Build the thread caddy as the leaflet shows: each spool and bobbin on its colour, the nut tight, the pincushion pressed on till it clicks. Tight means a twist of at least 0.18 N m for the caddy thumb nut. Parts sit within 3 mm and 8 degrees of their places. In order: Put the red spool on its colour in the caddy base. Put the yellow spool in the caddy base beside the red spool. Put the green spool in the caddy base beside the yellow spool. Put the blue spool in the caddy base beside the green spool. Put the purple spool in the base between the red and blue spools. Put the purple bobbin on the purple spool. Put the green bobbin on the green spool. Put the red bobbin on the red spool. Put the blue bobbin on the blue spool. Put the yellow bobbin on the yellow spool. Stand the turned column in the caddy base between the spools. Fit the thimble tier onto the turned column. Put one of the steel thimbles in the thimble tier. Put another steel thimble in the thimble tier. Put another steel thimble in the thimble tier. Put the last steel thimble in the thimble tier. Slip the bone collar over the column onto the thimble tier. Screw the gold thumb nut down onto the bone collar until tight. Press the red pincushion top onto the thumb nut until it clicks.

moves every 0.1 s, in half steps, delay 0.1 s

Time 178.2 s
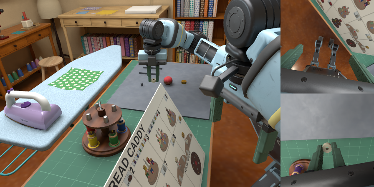C531 R504611455500600500599500487021e551589502 L542578329500600500466500594110e563557264

R422466429e405468447
R422466429e416458443
R422466429e424448438
R422466429e433442433
R420466430e445438432
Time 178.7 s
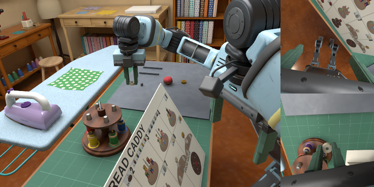C531 R483602435501600500599499487021e528576485 L541578329500600500466500594110e563557264

R420472430e451430424
R420482428e459432421
R425494432e461450420
R443514451e469480441
R463528470
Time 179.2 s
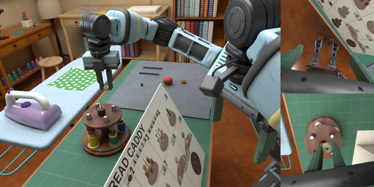C531 R462597416500600501599500487021e517562464 L542578329500600500466500594110e563557264

R483522488
R495510496
R500502500
hold
R500502500
R501512498
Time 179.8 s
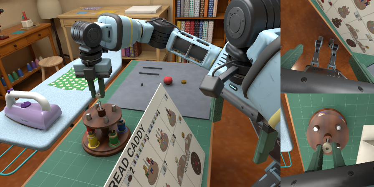C531 R459601413500600500599500487021e515563463 L542578329500600500466500594110e563557264

R501522494498500499500
R500522496
R501518498
R500518500
R500520500
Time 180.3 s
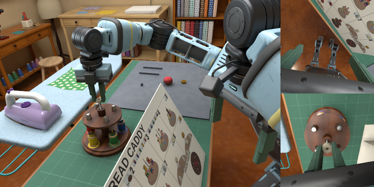C531 R459606413500600500599500487021e515565464 L541578329500600500466500594110e563557264

R500524500
R500528500
R500526500
R500518500
R500508500
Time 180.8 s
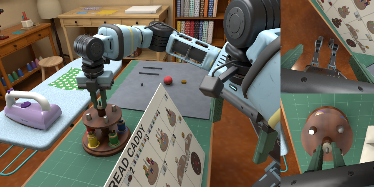C531 R459612413500600500599500487021e515567465 L541578329500600500466500594110e563557264

hold
hold
R500502500500500500514
hold
hold
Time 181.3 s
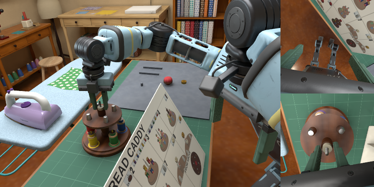C531 R459613413500600500599500487035e515567465 L541578329500600500466500594110e563557264

R498500499
hold
R500500500
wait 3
R501484503502500501500
R505470509
R517466527501498498500
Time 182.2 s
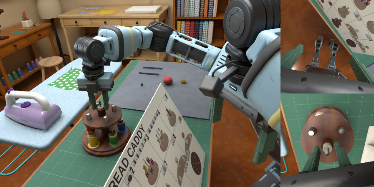C531 R459611413499600500599501487035e515566465 L541578329500600500466500594110e563557264

R533472549501496498509
R548486569500494500500
R559500579500492500500
R567512580500490500500e557540580
R569518576500490500500
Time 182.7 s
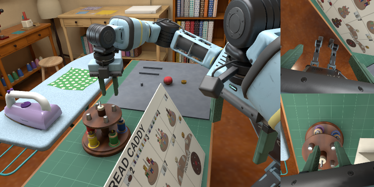C531 R470607429500600500600500492035e527570483 L542578329500600500466500594110e563557264

R572524575501492498500
R573526573501492498500
R572528571501490498500
R573530572501490498500
R573528573501490498500
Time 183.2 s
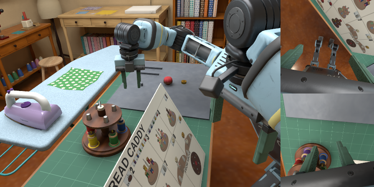C531 R490613449500600500600500502044e546586500 L542578329500600500466500594110e563557264

R569524572501492498500
R558520561501494498500e566552525
R548518550501494498500e562528518
R544514548503494499500e563514517
R552516556502492501500e577514514
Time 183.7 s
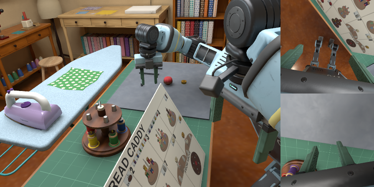C531 R506619466500600500600500509044e565598507 L542578329500600500466500594110e564557264

R562518567500492500500e595514513
R569520572498492499500e612504510
R574522574501490498500e611498501
R573520573501490498500e612490493 Le499498502
R573522573500490500500e608492484
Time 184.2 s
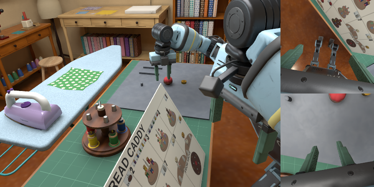C531 R524624485500600500599500517044e594599508 L542578329500600500466500594110e563557264

R571524573500490500500e598508480
R572526571500492500500e587516475
R570532570500492500500
R568540569503492499500
R555544555503492499500
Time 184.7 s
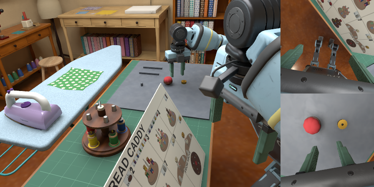C531 R543632505500600500597500525044e618602501 L542578329500600500466500594110e563557264

R538542538
R520530520500498500500
R506512507
hold
hold
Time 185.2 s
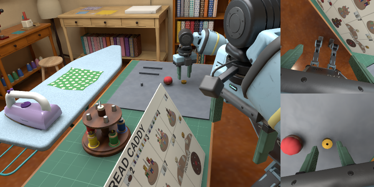C531 R550640513500600500596500528044e623605498 L542578329500600500466500594110e563557264

R501506498501494498500
R501514498499488497500
R499522497498488499500
R498526499499492502500
R500526500
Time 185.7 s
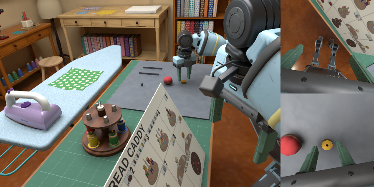C531 R550643512500600500594500535044e623606498 L542578329500600500466500594110e563557264

R500520500500498500500
R501512498
R500504500
hold
R500500500500500500479
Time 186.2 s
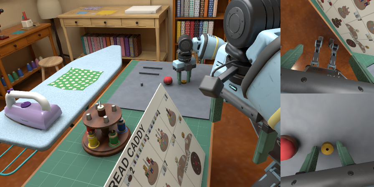C531 R550647512500600500593500537044e624607497 L542578329500600500466500594110e563557264

hold
hold
hold
hold
hold
R497484497
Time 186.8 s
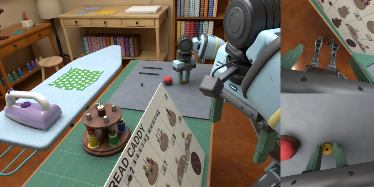C531 R550647512500600500593500537027e624607497 L542578329500600500466500594110e563557264

R491466492500496500500
R473456473502488501500
R456452452500482500500
R442452437500476500500
R434456432500472500500
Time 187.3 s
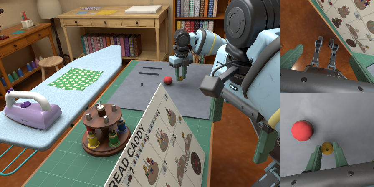C531 R541636503500600501588500548027e615603502 L542578329500600500466500594110e563557264

R431460428500472500500
R430464426498474499500
R430468426498474499500
R429470427500474500500
R427470427500474500500
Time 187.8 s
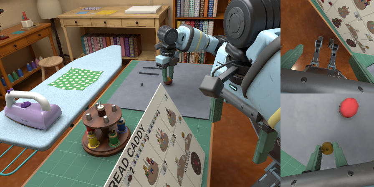C531 R522626482500600501572499569027e589598509 L542578329500600500466500594110e563557264

R428472425500474500500
R430472426499472502500
R430470426499472502500
R430468426500474500500
R430466426500474500500
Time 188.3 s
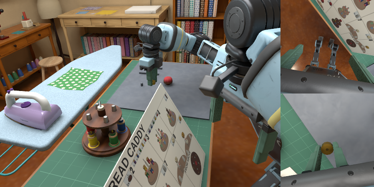C531 R503618462500600501553499585027e559592505 L542578329500600500466500594110e563557264

R430466426499472502500
R432462426499472502500
R433460429500474500500
R433458429500474500500
R433458429500474500500e432450442
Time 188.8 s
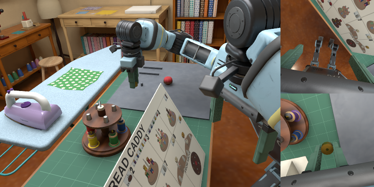C531 R485607441501600501529499596027e534583492 L542578329500600500466500594110e563557264

R434458427499474502500e440436437
R434458427499474502500e449430432
R432466426500474500500e456430426
R429480427499474502500e459438421
R432494431499474502500e460458421
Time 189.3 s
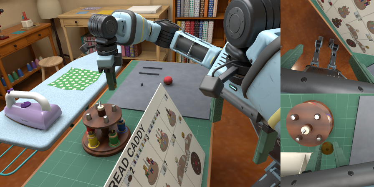C531 R466598421501600501505499600027e520565471 L542578329500600500466500594110e563557264

R448514449499480502500
R468528468499488502500
R486522487
hold
R500500500
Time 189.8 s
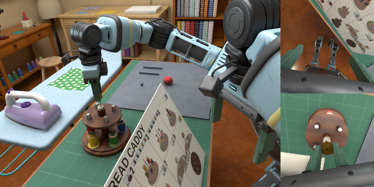C531 R458602413500600500495500600027e515563463 L541578329500600500466500594110e563557264

hold
R500502500
R500512500
R501520498
R501520498
R500516500
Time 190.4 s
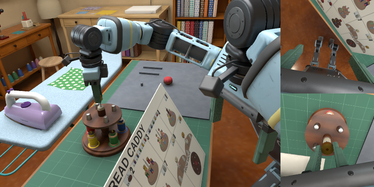C531 R459604413500600500494500600027e515565463 L542578329500600500466500594110e563557264

R500516500
R500522500
R500522500
R500518500
R500508500498498499500
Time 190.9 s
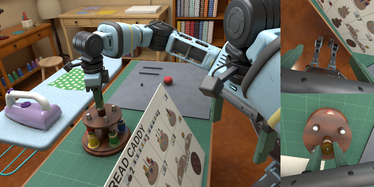C531 R459610413500600500495500600027e515566464 L542578329500600500466500594110e563557264

hold
hold
R498502499500546500500
R498502499500590500500
R498500499500606500500e501496498
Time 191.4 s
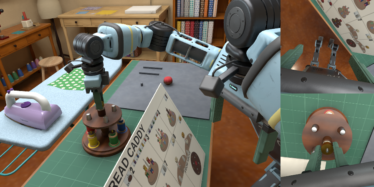C531 R459610413500600500517500599027e515565464 L542578329500600500466500594110e563557264

R498500499500606500500
R498500499500606500500
R498500499500608500500
R498502499500608500500
R498502499500606500500e502498501
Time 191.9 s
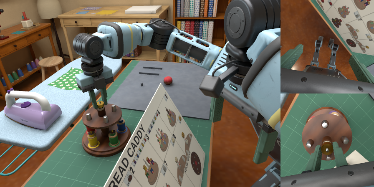C531 R459610413501600500592499538027e516563464 L542578329500600500466500594110e563557264

R498502499500606500500
R498502499500606500500
R498502499500606500500
R498502499500608500500
R498502499500608500500
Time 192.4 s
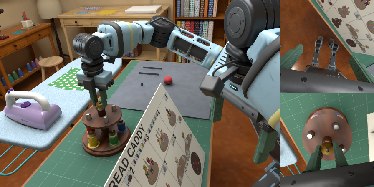C531 R459610413501600500582499443027e516561463 L542578329500600500466500594110e563557264

R498502499500606500500e501494498
R498502499500606500500
R498502499500606500500
R498502499500606500500
R498502499500608500500
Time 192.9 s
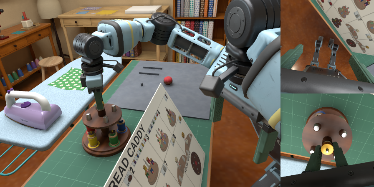C531 R459610413501600500496500400027e517558463 L542578329500600500466500594110e563557264

R498502499500608500500e502492496
R498502499500602500500
R498502499500576500500
R498502499500550500500
R498502499500538500500
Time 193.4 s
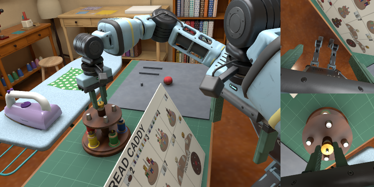C531 R459610413500600500422500438027e518555462 L542578329500600500466500594110e563557264

R498502499500534500500
R498502499500534500500
R498502499500540500500
R498502499500564500500
R498502499500590500500e502492495
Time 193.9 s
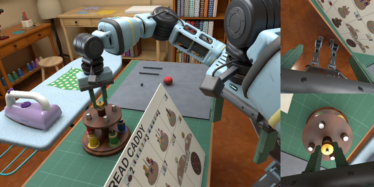C531 R459610413500600500404500471027e519553461 L542578329500600500466500594110e563557264

R498502499500604500500
R498502499500600500500
R498502499500562500500
R498502499500522500500
hold
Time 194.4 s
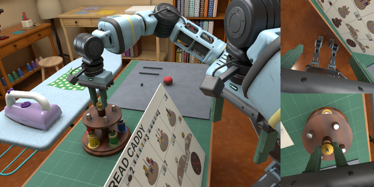C531 R459610413500600500410500544027e520551460 L542578329500600500466500594110e563557264

hold
R500500500500500500500
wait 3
R498500499500500500515
R498500499500500500507
hold
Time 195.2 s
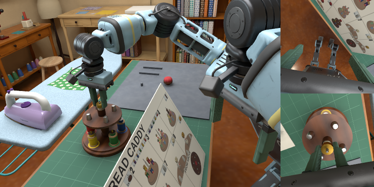C531 R459610413500600500411500545034e520551460 L542578329500600500466500594110e563557264

hold
R502500501500496500500
R502502501500462500500
R500502500500420500500
R498502499501398498500
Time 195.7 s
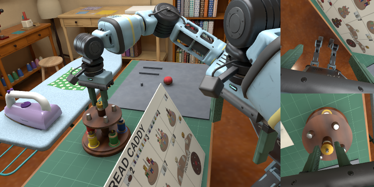C531 R459610413500600500404500527034e519552460 L542578329500600500466500594110e563557264

R498500499500394500500
R500500500500394500500
R502498501500394500500
R500500500500394500500
R500502500500394500500
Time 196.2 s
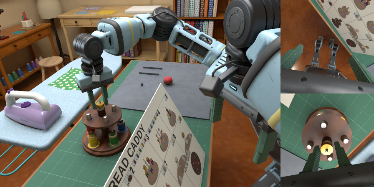C531 R459610413500600500426500433034e518556462 L542578329500600500466500594110e563557264

R500500500500394500500e493518506
R500500500500394500500
R499500502500394500500
R500500500500392500500
R500500500500392500500
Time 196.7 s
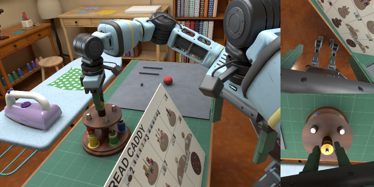C531 R459610413500600500516500401034e517559463 L542578329500600500466500594110e563557264

R500500500500394500500
R500500500500394500500e496516505
R500500500500394500500
R500502500500394500500
R500500500500394500500
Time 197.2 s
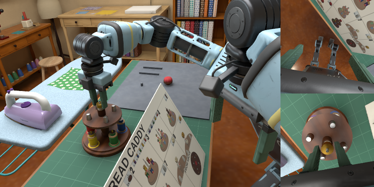C531 R459610413501600500592499461034e516562464 L541578329500600500466500594110e563557264

R500500500502394501500
R500500500500394500500
R500500500500392500500e495514502
R500500500500392500500
R500500500500394500500
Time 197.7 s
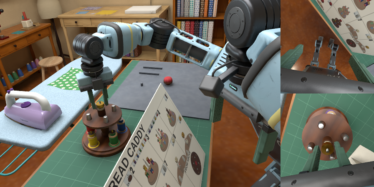C531 R459610413500600500582500558034e515565464 L542578329500600500466500594110e563557264

R500500500500394500500
R500500500500394500500
R500500500500396500500e498512504
R500500500500430500500
R500502500500472500500
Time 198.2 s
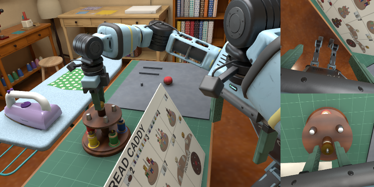C531 R459610413500600500499500600034e514567464 L542578329500600500466500594110e563557264

hold
R500500500500500500488
hold
hold
hold
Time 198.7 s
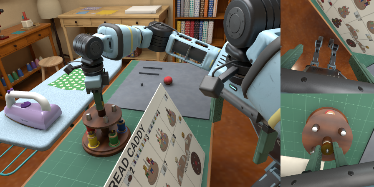C531 R459610413500600500493500600026e514567464 L542578329500600500466500594110e563557264

R500500500500504500500
R500500500500538500500
R500500500500580500500
R500500500500602500500
R500500500500608500500e504496502
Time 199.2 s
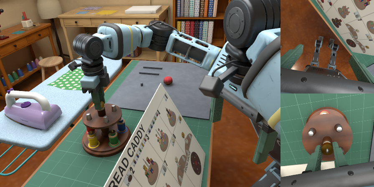C531 R459610413500600500542500591026e515565464 L542578329500600500466500594110e563557264

R500500500500608500500
R500500500500608500500
R498500499500610500500
R498500499500610500500
R498500499500608500500e503494499
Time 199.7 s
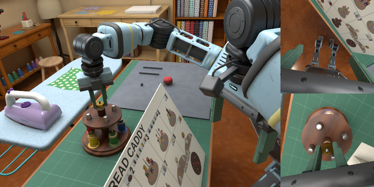C531 R459610413501600500599499511026e516563464 L542578329500600500466500594110e563557264

R498500499500608500500
R498500499500608500500
R498500499502608501500e502492496
R498500499502608501500
R498500499500610500500
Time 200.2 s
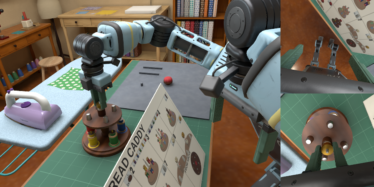C531 R459610413501600500561500421026e516561463 L542578329500600500466500594110e563557264

R498500499499610502500
R500500500499608502500
R500500500500608500500e503494499
R500500500500608500500
R500500500500608500500
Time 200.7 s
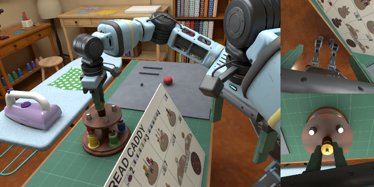C531 R459610413500600500464500407025e517558463 L541578329500600500466500594110e563557264

R500500500500608500500
R498500499500610500500
R498500499500610500500
R498500499500608500500e502490495
R499500497500608500500
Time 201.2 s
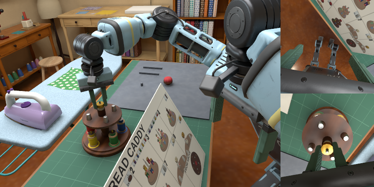C531 R459610413501600500402501483025e519554461 L542578329500600500466500594110e563557264

R499500497500608500500
R498500499502606501500
R498500499502572501500
R498500499500528500500
hold
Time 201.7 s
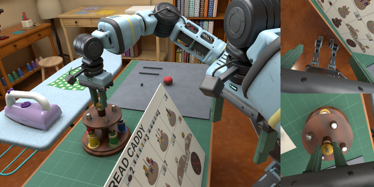C531 R459610413501600500415501553025e520550459 L542578329500600500466500594110e563557264

hold
R498500499499500502515
R498500499499500502509
R498500499500498500500
hold
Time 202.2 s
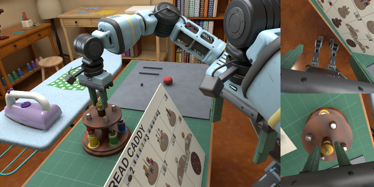C531 R459610413500600500415500553034e520550459 L541578329500600500466500594110e563557264

R501500498500482500500
R500500500500442500500
R500502500500408500500
R500502500500396500500
R500500500500394500500
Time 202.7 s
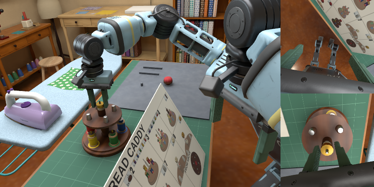C531 R459611413500600500400500497034e519553460 L541578329500600500466500594110e563557264

R500500500500394500500e493520510
R500500500500394500500
R500500500500392500500
R500500500500392500500
R500500500500394500500
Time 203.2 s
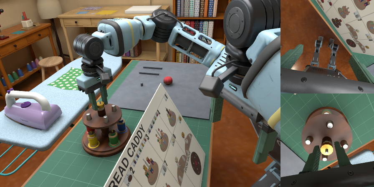C531 R459611413500600500450500414034e518557462 L542578329500600500466500594110e563557264

R500500500500394500500
R500500500500394500500e494516504
R500500500501394498500
R500500500500394500500
R500500500500394500500
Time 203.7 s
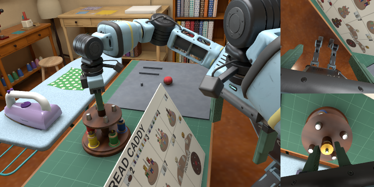C531 R459611413501600500546499411034e517560463 L541578329500600500466500594110e563557264

R499500502500394500500
R500500500500394500500e497514503
R500500500500392500500
R500502500500392500500
R500500500499394502500
